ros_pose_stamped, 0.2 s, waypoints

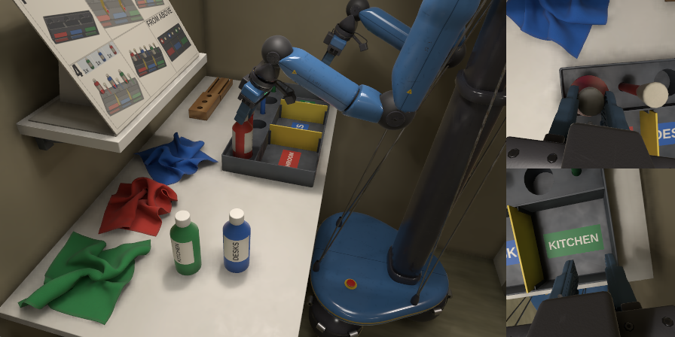R 331 -261 168, 37 0 -93, -1 -100 0, 36. L 513 191 174, 39 -11 -91, -26 -96 0, 30. Base. Camera 275 1080 704, 18 -77 -62, -97 -25 3
right_pose: {position: {x: 0.3315, y: -0.2608, z: 0.1675}, orientation: {x: -0.982, y: 0.003, z: -0.190, w: 0.001}}
right_gripper: {position: 0.0356}
left_pose: {position: {x: 0.5133, y: 0.1909, z: 0.1742}, orientation: {x: 0.969, y: -0.131, z: 0.206, w: 0.027}}
left_gripper: {position: 0.0302}
base: {forward: 0.0000, left: 0.0000, turn_left: 0.000}

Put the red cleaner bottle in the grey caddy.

right_pose: {position: {x: 0.3312, y: -0.2609, z: 0.1676}, orientation: {x: -0.982, y: 0.003, z: -0.190, w: 0.001}}
left_pose: {position: {x: 0.5125, y: 0.1908, z: 0.1656}, orientation: {x: 0.969, y: -0.131, z: 0.206, w: 0.027}}
left_gripper: {position: 0.0004}
base: {forward: 0.0001, left: 0.0001, turn_left: 0.000}
